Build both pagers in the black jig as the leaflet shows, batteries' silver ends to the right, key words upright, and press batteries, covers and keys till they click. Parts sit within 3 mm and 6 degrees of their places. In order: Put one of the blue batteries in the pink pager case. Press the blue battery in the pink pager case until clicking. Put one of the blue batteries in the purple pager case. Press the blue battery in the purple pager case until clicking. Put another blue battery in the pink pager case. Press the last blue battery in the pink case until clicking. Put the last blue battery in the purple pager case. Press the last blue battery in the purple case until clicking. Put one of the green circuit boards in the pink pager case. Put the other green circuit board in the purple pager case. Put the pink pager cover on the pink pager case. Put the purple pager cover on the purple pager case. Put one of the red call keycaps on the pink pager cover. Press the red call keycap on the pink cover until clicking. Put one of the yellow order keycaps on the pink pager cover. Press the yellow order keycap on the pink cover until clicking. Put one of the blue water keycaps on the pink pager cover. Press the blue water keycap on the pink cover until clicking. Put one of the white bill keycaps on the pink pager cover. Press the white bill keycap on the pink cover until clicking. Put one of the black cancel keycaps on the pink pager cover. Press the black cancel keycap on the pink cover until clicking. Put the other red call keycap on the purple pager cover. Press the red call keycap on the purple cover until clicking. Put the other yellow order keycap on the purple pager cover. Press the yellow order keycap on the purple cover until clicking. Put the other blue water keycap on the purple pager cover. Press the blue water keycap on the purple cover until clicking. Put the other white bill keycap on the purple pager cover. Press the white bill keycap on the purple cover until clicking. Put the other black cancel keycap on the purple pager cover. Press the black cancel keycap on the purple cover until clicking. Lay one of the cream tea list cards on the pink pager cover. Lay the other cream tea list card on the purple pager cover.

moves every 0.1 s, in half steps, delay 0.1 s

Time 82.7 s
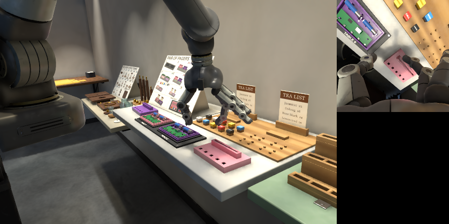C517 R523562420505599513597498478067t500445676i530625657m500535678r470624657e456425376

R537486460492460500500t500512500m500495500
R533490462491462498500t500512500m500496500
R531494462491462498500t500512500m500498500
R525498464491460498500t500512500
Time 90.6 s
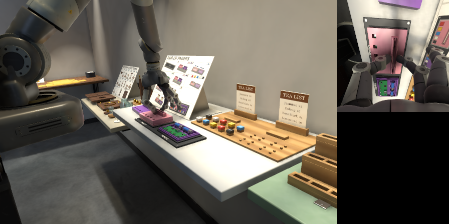C517 R480572493502600501587498549010t500484673i530594676m500517676r470595676e468437421

R502508499
R500500500
R500498500
R500498500
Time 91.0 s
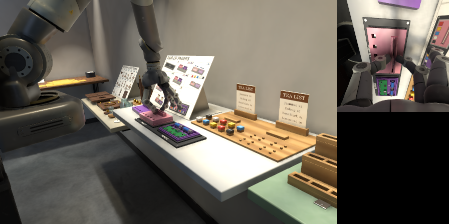C517 R481571493502600501587498549010t500483674i530594676m500516676r470595676e467436421

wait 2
Rt500511496m500482493
Rt500500499m500499500
Rt500498500m500501500
Rt500497500m500502500
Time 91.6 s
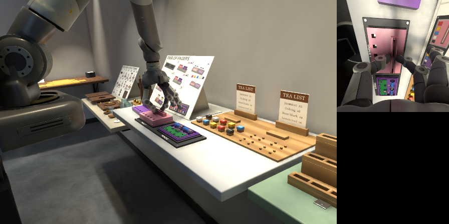C517 R481571493503600501587497549011t500482675i530594676m500517677r470595676e467435421

Rt500497500m500503500
Rt500494500i500509496m500506500r500509496
Rt500493500i500519490m500506500r500519490
Rt500494501i500518490m500505501r500520489
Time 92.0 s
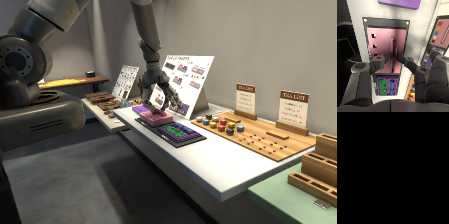C517 R481571493503600501587497549021t500478675i530598674m500522677r470599675e466435421

Ri500516490r500516489
Ri500513490r500510492
R500490500t500497501i500511492r500505496
R500468500i500508494
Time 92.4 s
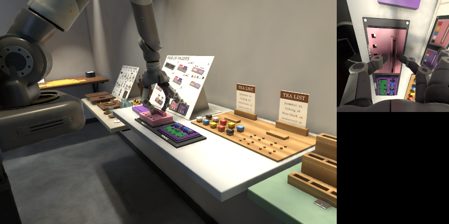C517 R481571493503600501587497549029t500474676i530618662m500525678r470615665e466435421

R499452502500494500500t500499500r500505496
R496448507500484500500i500501499r500505496
R493458519501466502500r500505495
R491472527501450504500i500501499e516510491
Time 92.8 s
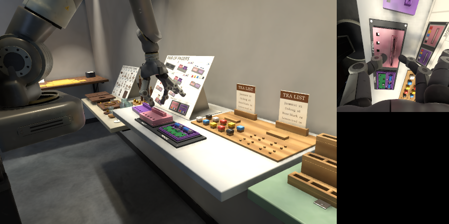C517 R480561495503600502582496557030t500472676i530623658m500525678r470621661e463431418

R488486532501438504500i500502498r500504496e528520496
R489494534501432504500e528524504
R488496537501428504500e528528511
R486496537501428504500i500503497e527530515
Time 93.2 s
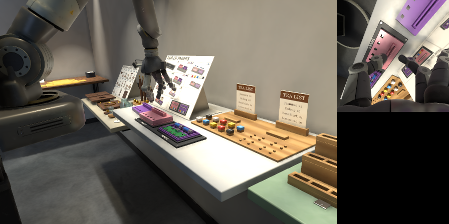C517 R477558502499600503546498589030t500472676i530623659m500525678r470620661e467435417

R486496539501430504500e526530518
R488496539501430502500e523532523
R488496539499428502500
R486496537499428502500r500505496
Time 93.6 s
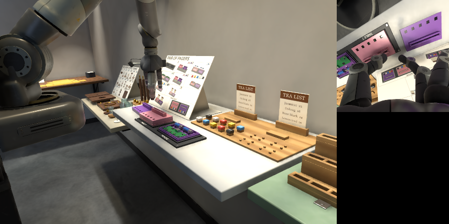C517 R474557510495600502494498600030t500472676i530622659m500525678r470621661e473441421

R486496537499428502500
R486494537499428502500
R486496539499428502500r500501499
R486496539497428503500e502530543
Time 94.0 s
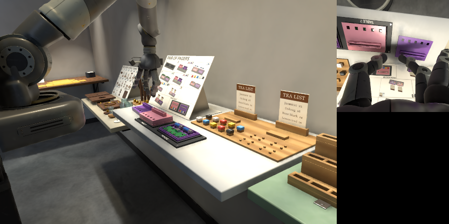C517 R471556519493600497442499582030t500472676i530622659m500525678r470625657e475447429

R486498537496430501500e500530544
R486502539498430501500
R484504538498428501500
R486506537496428501500
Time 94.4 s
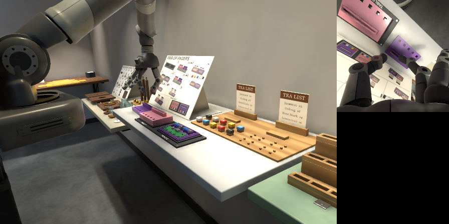C517 R468556527495599491408499540030t500472676i530622659m500525678r470625657e475454439

R486512537496428499500
R484518538498430499500
R485526535498432499500e485528542
R487536533498436499500e490534538
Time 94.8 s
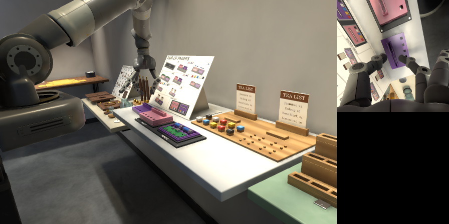C517 R465559535501599487401499486030t500472676i530622659m500525678r470625657e470459449

R491540526499452498500
R496536514501476498500
R497526505502492499500
R500512500
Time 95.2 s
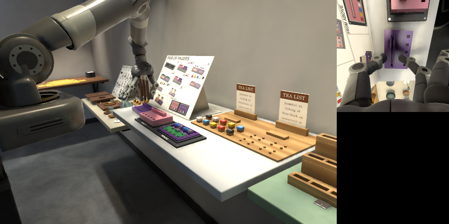C517 R463567540506599487409500458030t500472676i530622659m500525678r470625657e469465456

R502504499
hold
R499500498500500500500
R500500500
hold
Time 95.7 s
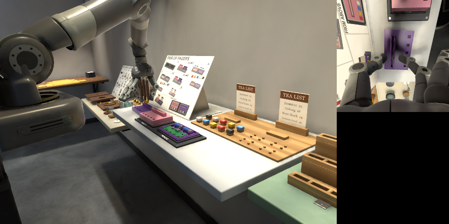C517 R463568540506599487410500457030t500472676i530622659m500525678r470625657e469466456

R502510499
R501528498
R499536498
R499532498
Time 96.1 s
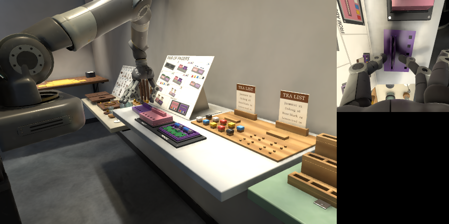C517 R464572540506599487409500458030t500472676i530622659m500525678r470625657e469467457

R499520498
R499510498
hold
hold
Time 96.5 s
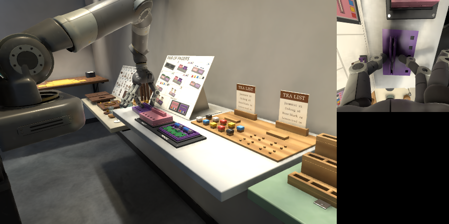C517 R463576539506599487409500457030t500472676i530622659m500525678r470625657e470469458

Rt500504500i500502498m500496500
Rt500505500m500495500
Rt500500501m500495500
Rt500498500m500495500
R500500500m500495500
Rm500495500
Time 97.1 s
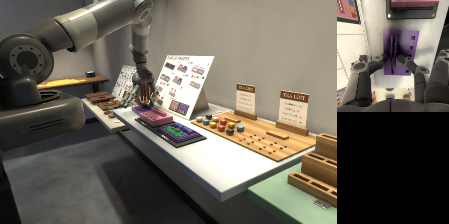C517 R463576539506599487409500457023t500474676i530621660m500521678r470625657e470469457

Rm500495500
Rm500495500
Rm500494500
Rt500501500m500494500
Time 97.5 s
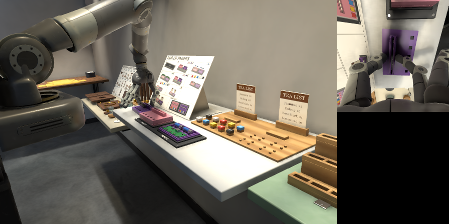C517 R463576540506599487410500457021t500472676i530621660m500516678r470625657e470469457

Rt500509497i500502498m500487494r500498502
Rt500519493i500498501m500476487r500494505
R500498500t500526490i500495504m500467480r500493506
R500478500i500493506r500492506
